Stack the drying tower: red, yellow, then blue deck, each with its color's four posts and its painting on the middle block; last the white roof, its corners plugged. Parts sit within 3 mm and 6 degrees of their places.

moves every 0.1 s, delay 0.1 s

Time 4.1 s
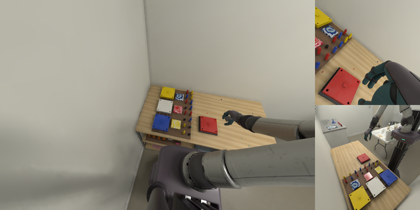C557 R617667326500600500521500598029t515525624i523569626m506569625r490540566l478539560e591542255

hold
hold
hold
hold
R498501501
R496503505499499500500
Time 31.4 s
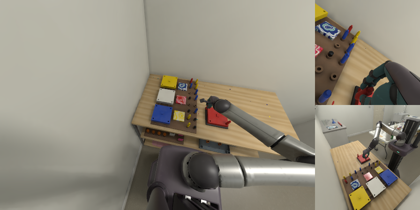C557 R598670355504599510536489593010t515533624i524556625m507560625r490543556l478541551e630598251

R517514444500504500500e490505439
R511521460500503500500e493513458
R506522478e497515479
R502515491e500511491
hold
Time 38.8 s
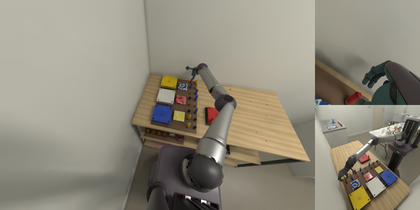C557 R587676447502599510522490597030t515524624i524569625m506569625r490540566l479539559e591618326

hold
R498510498
R498520498t500505500i500494500m500495500
R498529498
R499529498t500505500i500494500m500495500
R499521498t500504500i500494500m500495500
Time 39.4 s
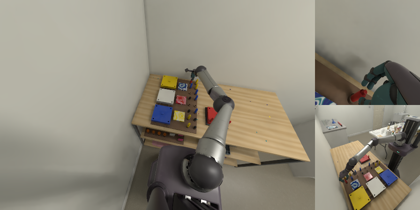C557 R587683447502599510522490597021t515528624i524563626m506565625r490540566l479539559e590620326

Rt500504500i500494500m500495500
Rt500504500i500494500m500495500
Rt500504500i500494500m500498500
Rt500503499i499498499m500499499
Rt501507498i498497498m500497498r500500498l500500498
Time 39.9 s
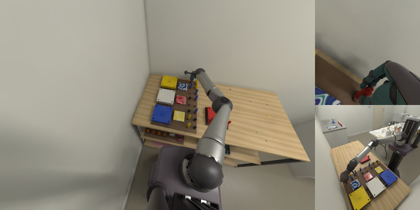C557 R587687446502599510522489597012t515532625i525557626m506560626r490540566l479539559e589623326

Rt501508497r500500497l501500497
Rr500500497
Rt501506498i500496499r500500497l501501498
Rr500500497l500500498
R500493499l500500498
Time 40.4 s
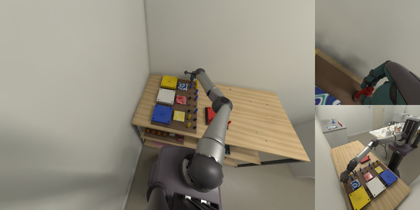C557 R587687446502599510522490597011t515533624i524557626m506560625r490540562l479540556e589623326

R500483498r500500497l500500498
R502469493500501500500
R506458482r500501498l500501498e525477484
R510455468500502500500e538472472
R514459455500502500500t501508498i499496498m499496498r500501498l500501498
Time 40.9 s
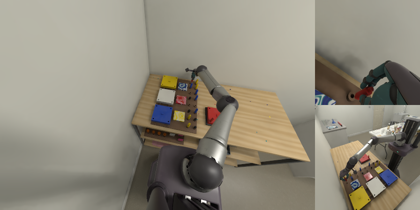C557 R588677443503599510522490597011t515533624i524557626m507560625r490541558l479541553e593618324

R516468445500503500500t501509497i498495498m499495498
R518480439500503500500t501510497r499501499l500501499
R519490436499503501500e542481448
R519496435499503501500r499502499e538485446
R519500435499504501500e533488447
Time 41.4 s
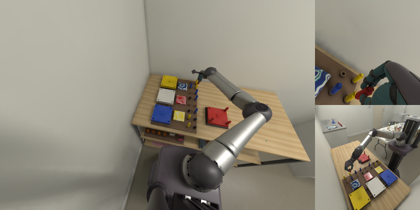C557 R595667420503599510527489596010t515533624i523557625m506560625r490542556l478542551e612606306

R519502435499504500500e529489446
R519505435499504500500e526492444
R519507435499503500500e523495443
R519507435500503500500e519495443
R519508436500503500500e516496441
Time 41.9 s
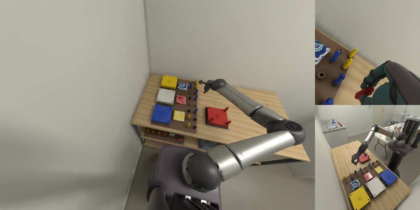C557 R603668394504599510532489594010t515533624i523557625m506560625r490543556l478542551e625602282

R518509437500504500500e512498443
R517512439499504501500e509501444
R514516448
R509521464
R504521480500501500500
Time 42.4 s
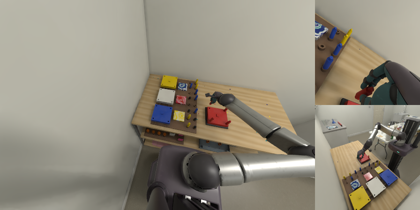C557 R610674369503599510537490592010t515533624i523557625m506560625r490543556l478542551e630601258

hold
hold
hold
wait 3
R499499500t500509497
hold
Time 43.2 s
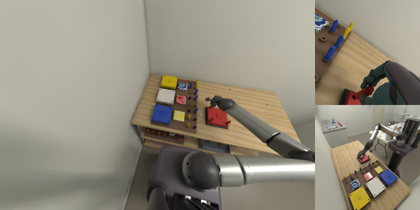C557 R611678366504599510537490592010t515533624i523557625m506560625r490543556l478542551e630604254

hold
hold
R499501500
R498502500
R498504500
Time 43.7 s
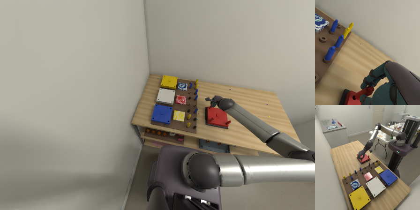C557 R611679366504599510537490592010t514533623i523557625m506560625r490543556l478542551e631604255

R498504499
R499505499
R499506499e501508500
R499507499e501508500
R499508499e501509500
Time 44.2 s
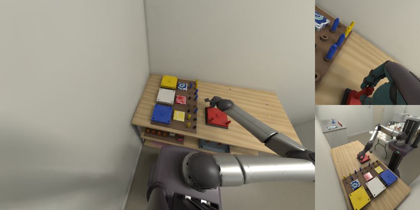C557 R611681366504599510537490592010t514533623i523557625m506560625r490543556l478542551e631606255

R499506499
hold
hold
hold
Rt500505499i500497499m500497499
Rt500499500i500499500m500499500
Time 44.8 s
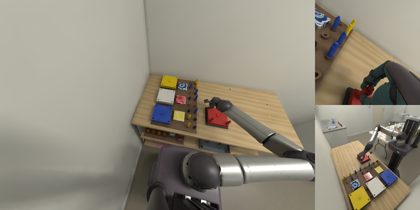C557 R611683366504599510537490592010t514533623i523557625m506560625r490543556l478542551e631608255

Rt500498500i500502500m500502500
Rt500496500i500505500m500504500
Rt500493500i501512500m500508500r500499502l500499501
Rt501493500i500511500m500507500r501497503l501498505
Rt501497500i500507500r500499505l500499503
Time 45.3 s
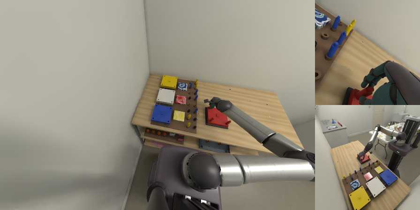C557 R611683366504599510537490592020t514528624i524562625m506564625r490543556l478542551e631608255

Rm501502500r500499503l501498503
R499497499r500500502l501498503
R499494499r500500502
R499488500t500487501i500512500m500512500r500500502l500500502
R500481500t500475501i500524500m500524500r500500502l500500502
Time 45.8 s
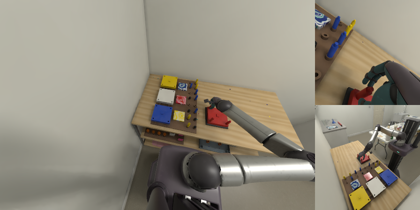C557 R611683366504599510537490592029t515525624i524569625m506569625r490541562l479538557e631608255

R493475503499499500500t500468500i500528500m500531500r500500502e498482503
R480471508499498500500r500500502e497481511
R464474515498497500500r500500502l500501501e496485525
R451484521498496501500i500505499e494490538
R444495525497496501500e492498549
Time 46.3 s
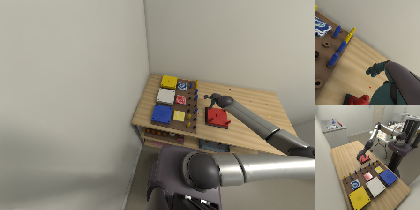C557 R606673369503600509536490593095t515491624i524600626m507602625r490541565l478539559e630601259

R441502527497495501500e490502553
R440506527497495501500e486506557
R440508526497495501500e484507555
R440511526497495501500e481510555
R441513526497495501500e478511554
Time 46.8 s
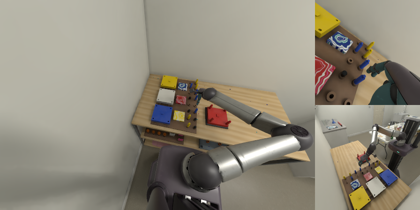C557 R582674380501600504529495595096t515491624i524603625m507603625r490541566l478539560e626602280

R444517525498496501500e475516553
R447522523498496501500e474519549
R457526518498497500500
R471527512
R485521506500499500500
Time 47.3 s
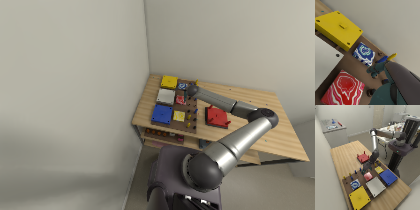C557 R559682390500600500523500597096t515491624i524603625m507603625r490541566l478539560e616609301

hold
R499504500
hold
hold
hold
